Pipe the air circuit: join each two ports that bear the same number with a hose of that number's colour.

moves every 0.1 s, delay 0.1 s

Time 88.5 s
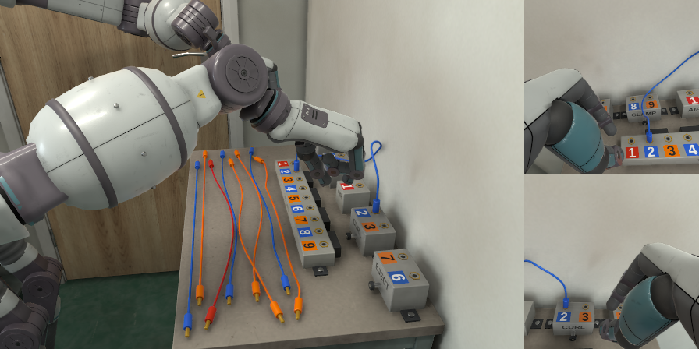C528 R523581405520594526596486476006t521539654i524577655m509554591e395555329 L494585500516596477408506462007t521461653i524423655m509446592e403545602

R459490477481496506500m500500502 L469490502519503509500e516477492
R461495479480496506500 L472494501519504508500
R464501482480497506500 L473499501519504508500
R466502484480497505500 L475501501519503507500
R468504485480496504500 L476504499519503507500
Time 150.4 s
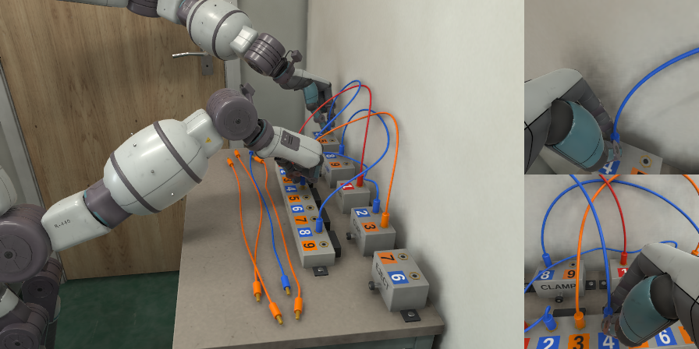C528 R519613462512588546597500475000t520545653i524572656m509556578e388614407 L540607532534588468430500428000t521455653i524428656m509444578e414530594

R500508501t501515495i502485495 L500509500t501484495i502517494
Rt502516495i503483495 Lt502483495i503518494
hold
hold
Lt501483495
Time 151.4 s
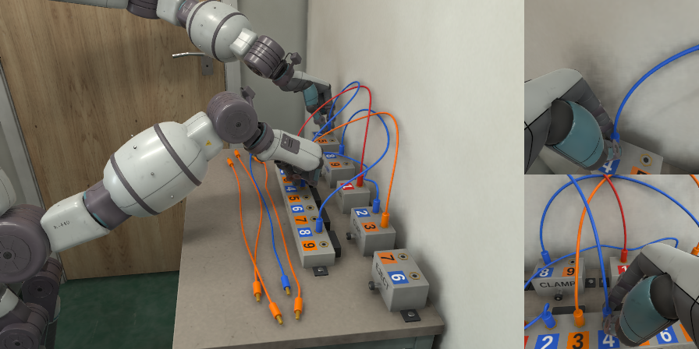C528 R519615462511588547597501475000t518547652i529571656m509555579e388614407 L540608532534588468430501428000t521454653i524429656m509444579e413531594

R502511502i500473488 L501513499499500500500t503473489m500500499
R503514502 L501515499
R503516502t508524491m500501499 L502517499
R502517501499500502500t508524492i505472488 L502518499t504474490i506530487e502504496
R502514501
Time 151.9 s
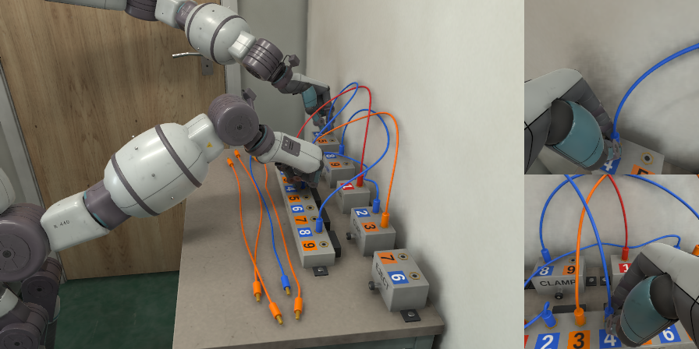C528 R519616462511588547597501475000t518547652i524571655m509556578e388614407 L540610532535587467430501428000t521454653i524429656m509444578e413533594

L502514499
R501514501
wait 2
R501510501 L502509499
R501505501 L501505499
R501500500 L501500499
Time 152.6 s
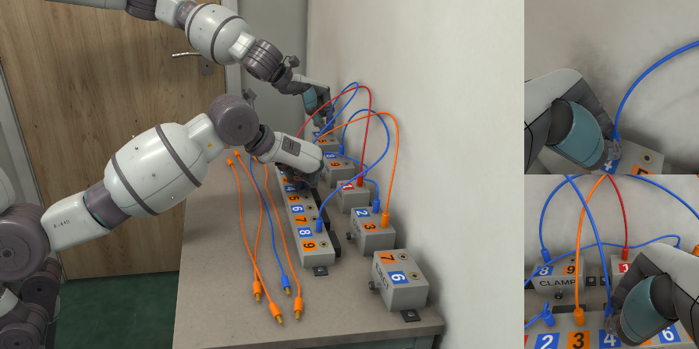C528 R519616462511588547597502475000t518547652i524572655m509556578e388614407 L540610532535587467430501428000t521454653i524429656m509444578e413532594

R501497500 L501497499
R501498500 L501499499
R500501500 L501501499
Rt507522492i504475490 L500502499t504475491i505527489
Rt508525490i505472488 Lt505473489i506530487
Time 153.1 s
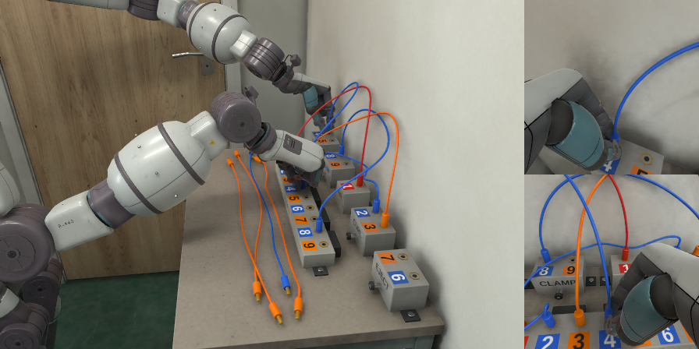C528 R519615462510588546597503475000t517547652i524571655m509556578e388614407 L540610532534588467431500428000t520455653i524429656m509444578e413532595

hold
hold
Rt504513496i502485495 Lt502486496i502515495
Rt499499500i499499500 Lt500500501i500500501
Ri498500500 Lt500501500i500499500
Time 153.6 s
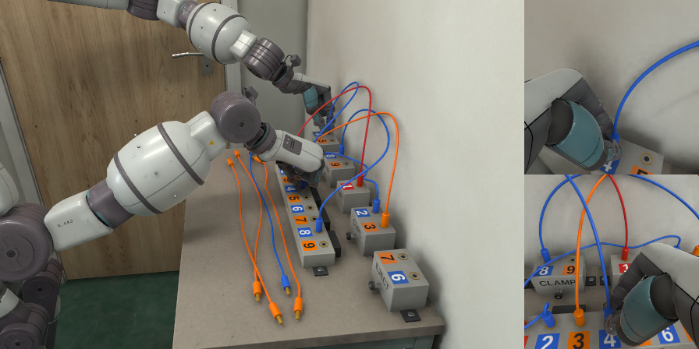C528 R519615462510588546597503475000t517547652i526572656m509556578e388614407 L540610532535588467431500428000t520455653i524429656m509444578e413532594

Rt500499500i499500499
Rt501499500i499500499 Lt501500499i500500499
Ri499501499 Lt501501499i500499499
Rt501495500i499505500m500500501 Lt501505500i500496499m500500501
Rt503492500i499507499m500500502 Lt501508500i499492499m500500502
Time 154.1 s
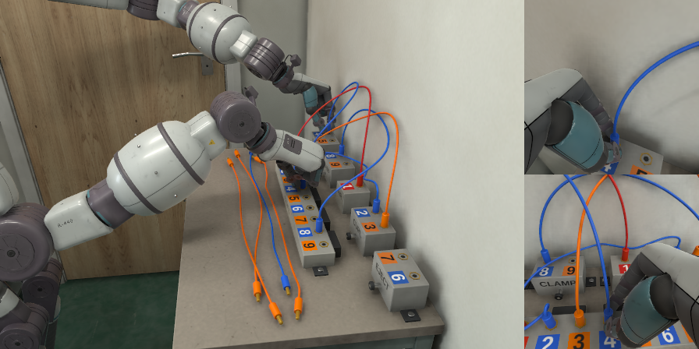C528 R520615462510588546597502475001t516544653i524574655m509556578e388614407 L541610532534588467430500428002t520457653i524426656m509444578e413532594

Rt504493501i499505500m500499505 Lt501506500i499494499m500501509
Rt504497501i500502500m500499507 Lt501502500i500498500m500501506
Rm500496508 Li500501500m500501509
Rt501501500i500499500m500499508 Lt500499500m500500507
Rm500500506 L500501500t500499500
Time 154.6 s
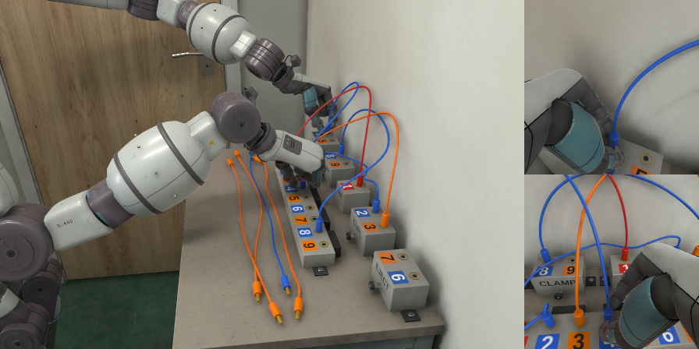C528 R520616462510588546597503475009t521537653i523579655m509553587e388614407 L541610532534588467430500428010t521463653i523421655m509446588e413532594

Rm499502504
R500498499m499501503 L499498501m500500502
R499493496 L497493502
R498483491m500500501 L493483505e496487510
R496472484499499500500 L488471506501500500500e493480515
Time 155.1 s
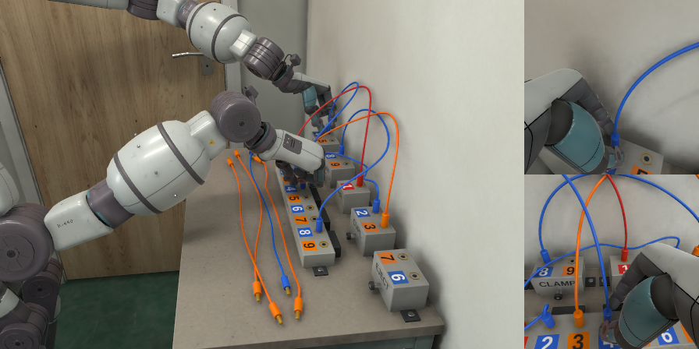C528 R519614461510588546597503475009t521538653i523579655m508555593e389613406 L540608532534588467430500428009t521462653i523421655m509446593e412530596

R496462476497499501500 L482461506503501502500e492474518
R494457467494498502500 L476457503505502505500e492470518
R493458462491496502500 L471459499507503508500e494468514
R493460457488495502500 L468461494509504509500e497467509
R492465454485494502500 L466466489511505511500e501467503
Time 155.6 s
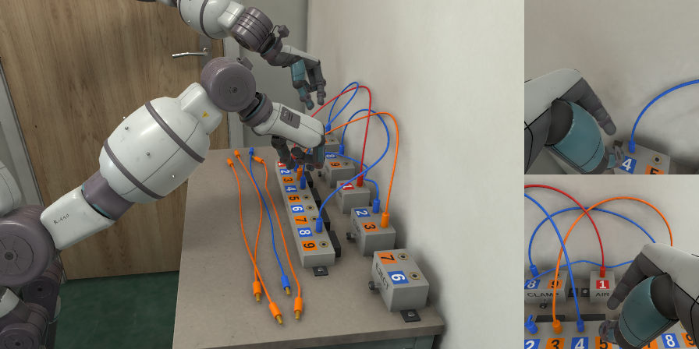C528 R516594447507592538598501478009t521538653i523579655m508555593e397606394 L528589534529592473429502430009t521462653i523421655m509446593e408515604

R491472452482493503500 L464474485513505513500e505469496
R491479454481493503500 L465481482515506513500e510472489
R492484457481493502500 L467487481516506513500e513475484
R492494462480492502500 L470495481516506514500e516480480
R494497465480492501500 L473498481516506513500e518483476
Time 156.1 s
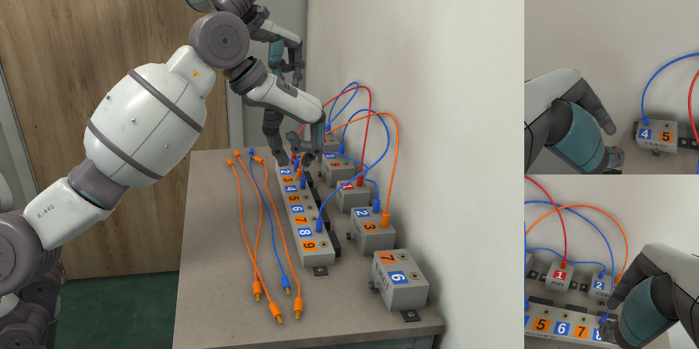C528 R511583423501600509599500489009t521538653i523579655m508555593e402595375 L510578528509599494422503437009t521462653i523421655m509446593e413503600

R494499468480492500500 L475502482517506513500e519485473
R493503470481493499500 L475506483518506512500e519488471
R493506472481492498500 L476509482518506512500e520491468
R493509473481492498500 L478510482518506511500e519493467
R493512474481492498500 L478515483518506511500e520497465
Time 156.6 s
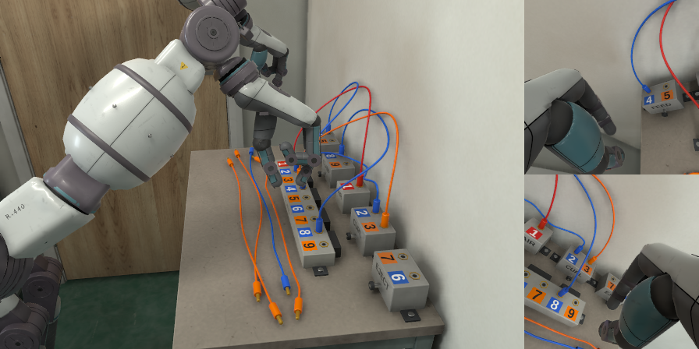C528 R508584406504597474600497504009t521538653i523579655m508555593e398587359 L497580521491597523416505447009t521462653i523421655m509446593e421497586

R493515475481493497500 L479518483518506510500e519500464
R493517476481493496500 L479521484518506509500e519503462
R493520476481493496500 L480523484518506508500e518506460
R493525475481492495500 L479529485518506508500e517512458
R493530475482492495500 L479534485518505508500e516517456
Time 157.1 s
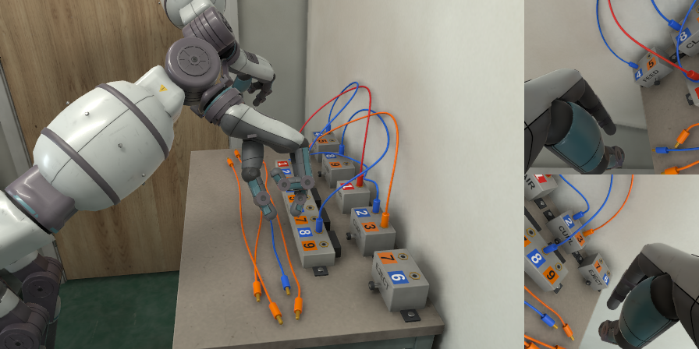C528 R505592392514582445598495517009t521538653i523579655m508555593e388582345 L486590515481583553410507458009t521462653i523421655m509446593e430499567

R492537476482492494500 L479541486519505507500e515524455
R493545477483493494500 L480549486518506507500e514532453
R494548481484493494500 L484552489516505506500e510536457
R496544488487494495500 L489546493513504504500e506533463
R497535494492496496500 L494536496509503502500
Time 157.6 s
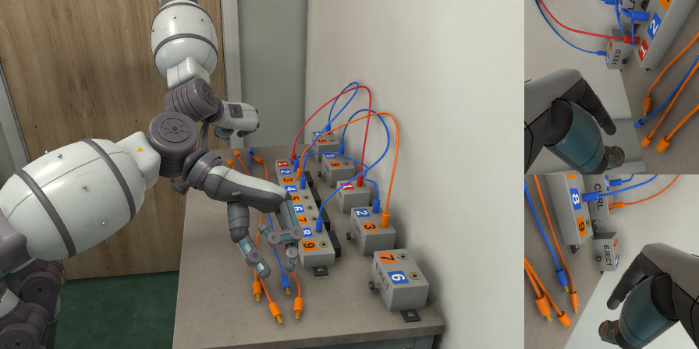C528 R502611380529560426595493531009t521538653i523579655m508555593e375581337 L477611510478560577406507468009t521462653i523421655m509446593e436514545

R498525498 L496525499
R499512499 L499513500
R499505500500500500500
L500503500
hold
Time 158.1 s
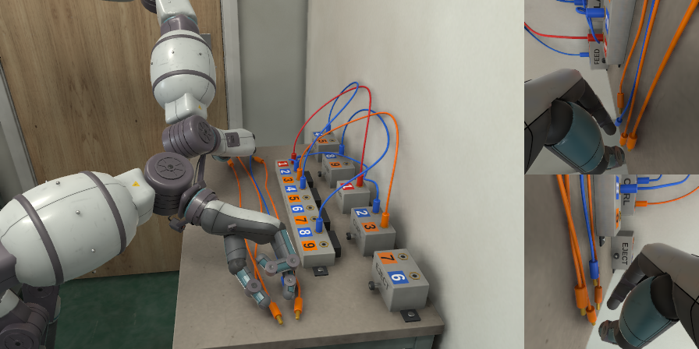C528 R502620379532556424594492534009t521538653i523579655m508555593e372583337 L476620509479555581405508470009t521462653i523421655m509446593e436519542

hold
R501505501497501499500 L500506501503500501500
R501510502494502498500 L500511501505499502500e499517492
R500514502493502497500 L500515500507499502500e498524491
R500512502493502497500 L501512499506499502500e497523492
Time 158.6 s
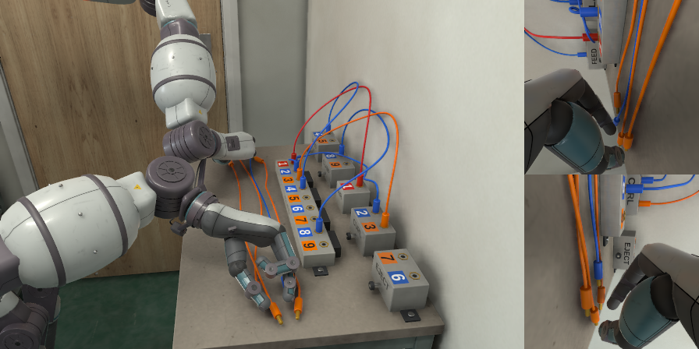C528 R502622379531552420594492532009t521538653i523579655m508555593e373586340 L476623510478552583405508470009t521462653i523421655m509446593e435525539

R500509501 L500510499504500501500e497518495
R500507501 L499507499e497514500
R500505500 L499506501e498510502
R500504500 L500504500
R500503500 L500504500i500501500
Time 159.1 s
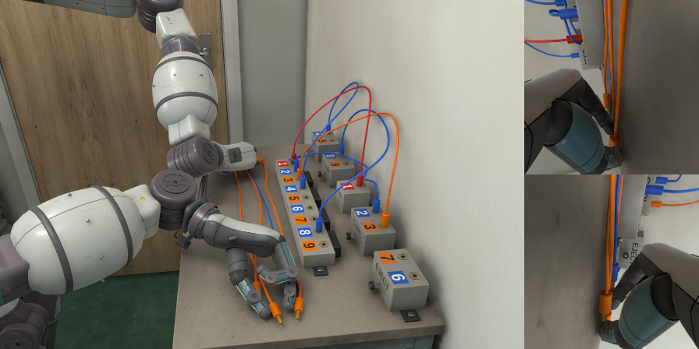C528 R502626379531547417595492531008t521538653i523579655m508555593e373588343 L476626510477547585405508470008t520462653i523421655m509446593e434531538

Lt502500500
Rt502499500 L500503501500500501500
Lt503501501i500502500
Rt503499501 Lt504501501
Rt503501501i501496500 L500503501t503499501i501504500
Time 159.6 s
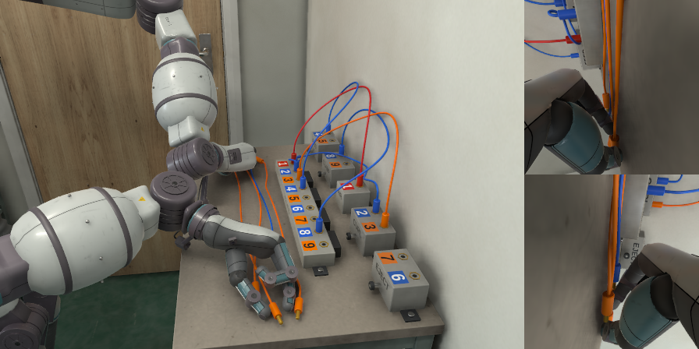C528 R502626379531547417595492531008t519538653i523579655m508555593e373588343 L476626509477546585405508470008t519462653i523421655m509446593e434531538

R501503499t502504501i501494500 Lt502495500i501507500
R501504499t502505500i501493500 L500504501t502494500
Rt502506500i501492500 Lt502494500i501509499
Rt502507499i501491499 Lt502494500i501510499
Rt502506500i501489499 Lt502494500
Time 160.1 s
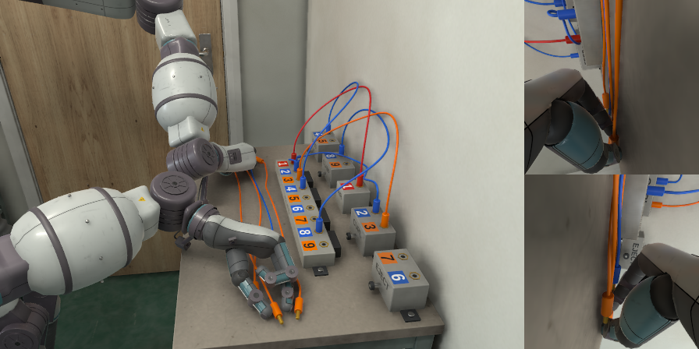C528 R502626380532547417594491532002t519542654i523576657m508555593e373588343 L476626509477546585405508470002t519457654i523424656m509446593e434531538

R500503499t502506500 L500502501t502493500i502511499
R500499499t502504499i502490497m500500499 L500498501t502495499i502510498m500500499
R500494499t502508497i502486495m500500496 L500493501t502491497i502515496m500500497
R500487500t503513495i503484494 L501487499t503487495i503519494m500501496
R499481502t502516495i502490496m500500496 L501481497t502488496i502515495m500501496e503484501
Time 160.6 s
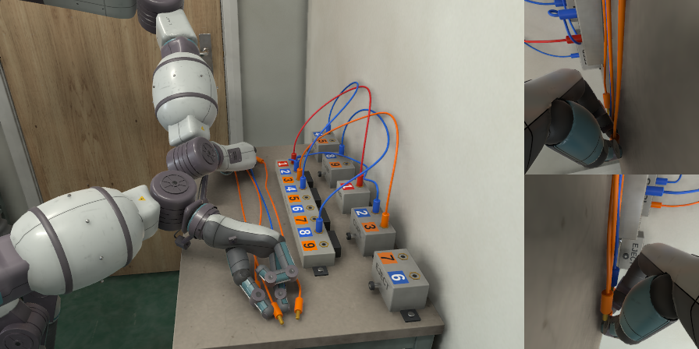C528 R502625380531547417595492532000t520541654i525568656m508555591e373588342 L476625510477547585405508470000t520456654i524428657m509446591e435530539

R499479504t502512497i501494497m500500496 L501480497t502491498i502510497m500500496e503480498
R498484503t502508498i501494498m500500496 L501483497t502491498m500500496e503482497
R500489502t502508498m500500496 L501490498m500500496e501489497
Ri501493498m500500496 Lm500500496
L500500500
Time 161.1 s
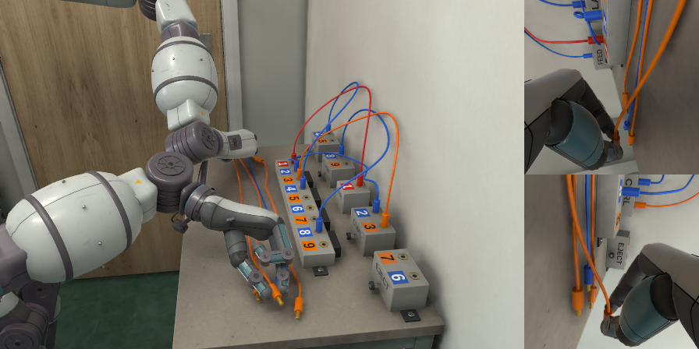C528 R501617381532547418595492532000t520543654i524571656m508555584e374586341 L476617508477547585405508470000t520457654i525429656m509446585e436523539

hold
Lm500499498
hold
R500499500t501509497i501491497m500500499 L500499499t501489497i501510497
R500494500501501500500m500501498 L500494497499500500500i501511497m500499499
R501485501502502501500t502509497e507496498 L501485494498500499500t502489497m500499498e502488502
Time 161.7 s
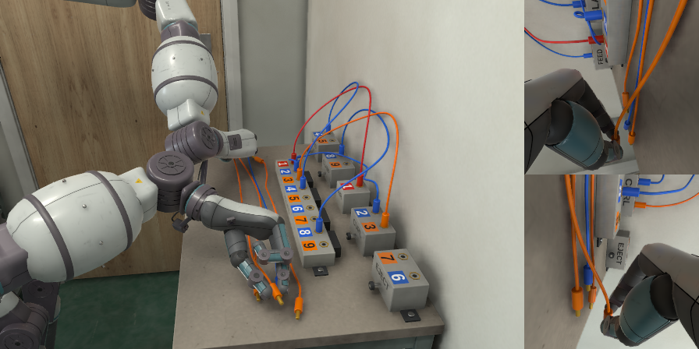C528 R501617381531547417595492531000t520543653i524571656m508555582e374586341 L476617508477547585405508470000t520457654i524429656m509445581e436522539

R503472501504504502500m500501498 L503472490496499499500e503477503
R506461502506507503500 L504462485493499498500e502470504
R510453503509510503500 L509453479490498497500t502489497m500500499e501466506
R513451504512513503500t502511497i502489497 L511451477488498497500e500465504
R516458504513515503500t502513496i502488496m500500499 L512458477488498497500t502488497i502512496e500462499
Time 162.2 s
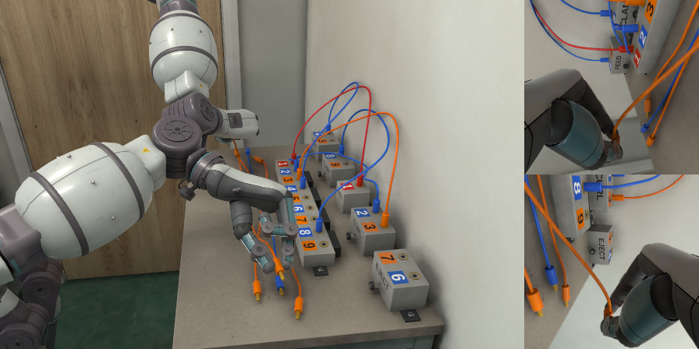C528 R504599382521557420598492520000t521544653i524571656m508556580e384585345 L479599500477557579406508467000t520456654i524429656m509444579e437508541

R519463504513516502500t502514496i503486496 L513463478487498497500t502489497i502511496e500465499
R519471504513516502500t502516496i503484495 L513471479487497497500e499477503
R518476503513516501500t502517495i502483494 L513476481487497497500
R519477502514516500500 L514478483486497495500
R518481502514516499500t502515495i502484494 L513482484486498495500t501489497
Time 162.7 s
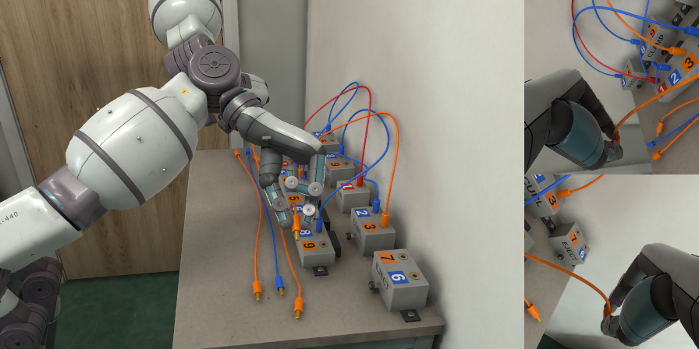C528 R512584384499575434599494491000t520544653i524571656m508556579e402587361 L485584489478574563408505462000t521456654i524429656m509444579e436497542

R517484502514515498500t502513496i502486495 L513485484486498495500t501488497i502512497
R517485502514514497500t502511497i502488496 L513486484485498495500t501489497i502511497
R518488501515513497500t502509497i502490497 L513488484485498495500e498499512
R519489501515513496500i502491498 L513490484484498494500i502513496e498499512
R519491501516512495500 L514491483484498494500t502488497
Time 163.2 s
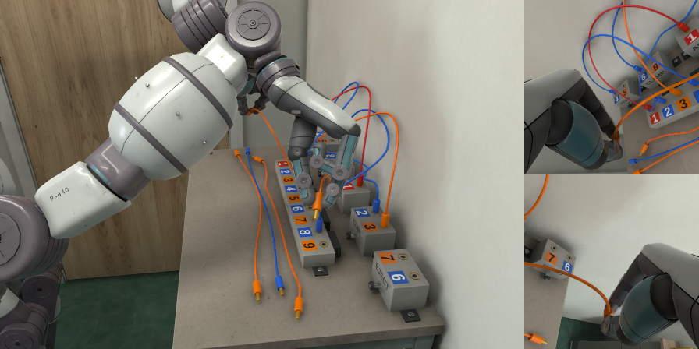C528 R520577386488590458594497466000t520544653i524571656m508556579e414586375 L492577479483589541409503458000t521456654i525429656m509444579e435496548

R519493502516511494500t502509498i501491497 L515493483483498494500
R519494502516510493500i501490497 L515495482482499493500t502487496i502514495
R519497501516509492500i501489496 L515498483482499493500t502485495i502516495
R520498501517508491500t502510497 L516500482482499492500t502484494i502517494e497521515
R521501502517507490500i501490497 L517503480481499492500t502482494i503519494
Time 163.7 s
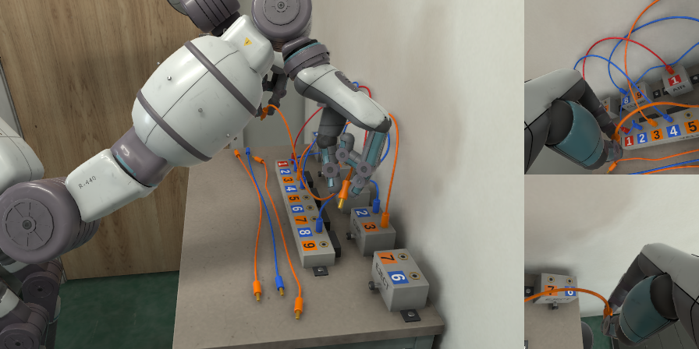C528 R530575388493599487586499448000t520544653i524571656m508556579e420586385 L500574469493599513411499455000t521456654i524429656m509444579e434502554

R522504502517505490500t502512497i502489497 L519506479481499492500t502482494i503520493
R523509503517503489500t502513496i502487496 L520510477481499492500
R526513502517501489500t502515495i502485495 L521516474480500491500
R527519503517500489500t502516495i502483494 L522522471480500491500
R528526504517500489500t502517495i503482494 L524531469481500491500e498537495
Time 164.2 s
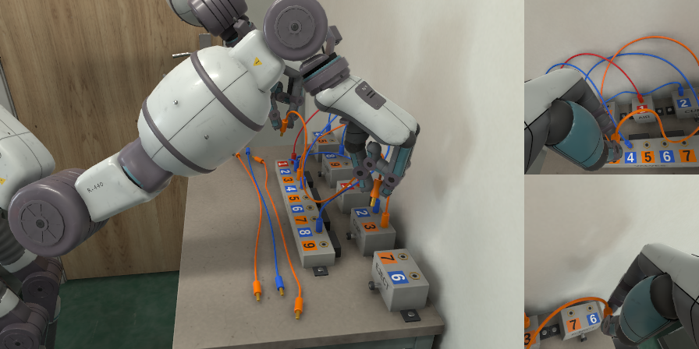C528 R543578390510598518582502443000t520545653i524571656m508556579e419589393 L510579455506598480411496455000t521456654i524429656m509444579e433517558

R527534505516500490500 L523539466483500492500e498539488
R523541504512500492500t503517494 L519546467486500493500e498541483
R517542503509500494500 L515548470490500495500e497540480
R510540503 L510545477494500497500e497533479
R506532502 L505538483e497524480
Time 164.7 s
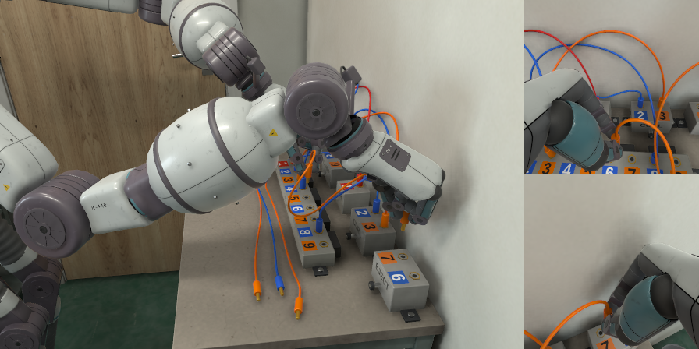C528 R555596393522589539583504444000t520545653i524571656m508556579e415595399 L520599439515589458410494456000t520456654i524429656m509444579e432535549

R502522502 L502526489
R500514501t502513496i502486495 L500517493
R499507500t502508498i502490497 L500508498i503519493
Ri502491497 Lt501487496i502514495m500500499
Lt501490498i502511497
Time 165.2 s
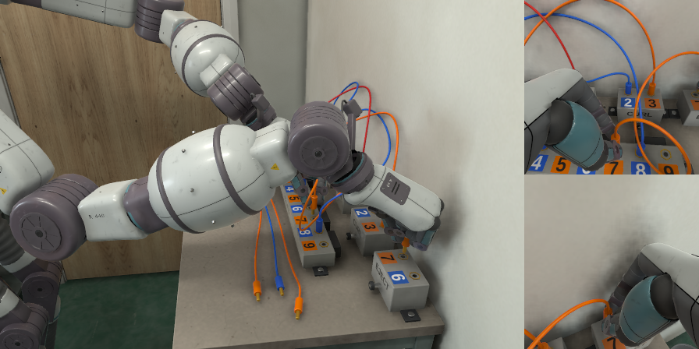C528 R556604394523589539583503444000t520544653i524571656m508556579e413596400 L521608435515589456410494456000t520456654i524429656m509444579e431539544

hold
hold
hold
hold
R500503500501500498500 L501504501500500499500
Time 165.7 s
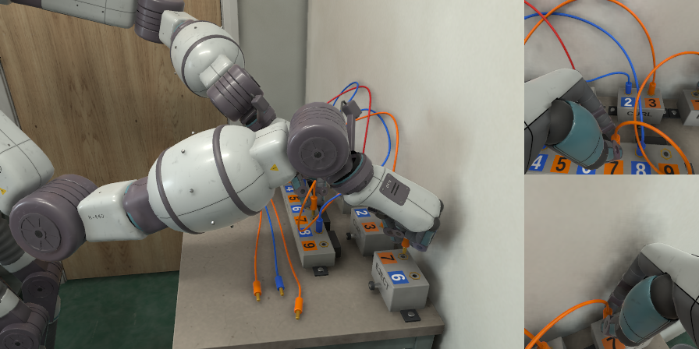C528 R556604394523589539583503444000t521544653i525571656m508556579e413596399 L521608435516589456410494456000t520456654i524429656m509444578e431539544

R499506501502500498500 L502508503
R499509501502500498500 L502510503
R500507500 L502507501
R500507500 L501506500
R500506500 L500506499
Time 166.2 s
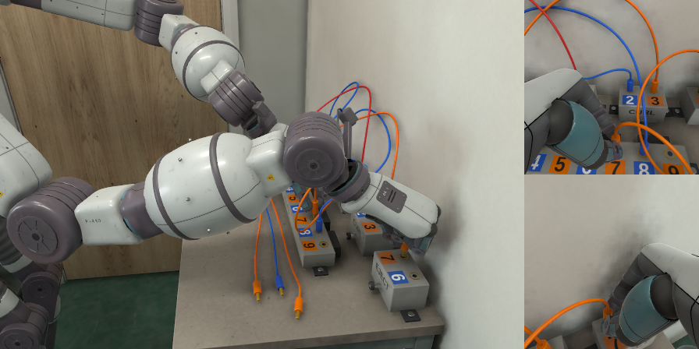C528 R556607394525588541583502444000t521544653i525571656m508556579e411598400 L522612436516589456410495457000t520456654i524429656m509444578e431542544

R500505500 L500505500
R500505500t501510497 L500505500t502487496i502513496m500500501
R500505500t501512497i501489497 L500506500500500500500t502486495i502514495
R501506500t501513496i501488496 L500506500t502484495i502516495
R501507501t502514496i502486496 L500508500t502483495i502517494
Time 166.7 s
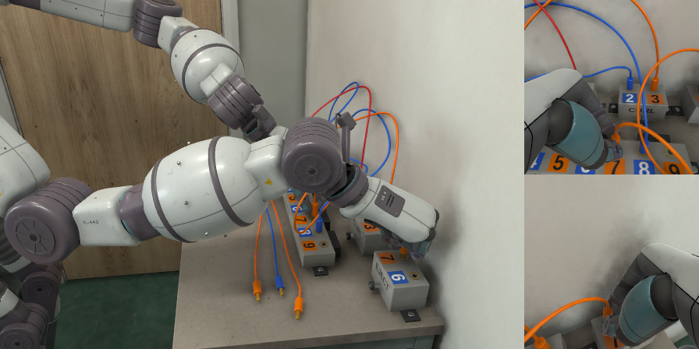C528 R555608394526588541583502444000t521544653i525572656m508556579e411598400 L522613436517588456410495457000t520456654i524429656m509444579e430543544

R501509501t501516495i502484495 L501509500t502481494i503518493
Rt502517494i503483494 Li503519493
hold
Lm500500499
hold
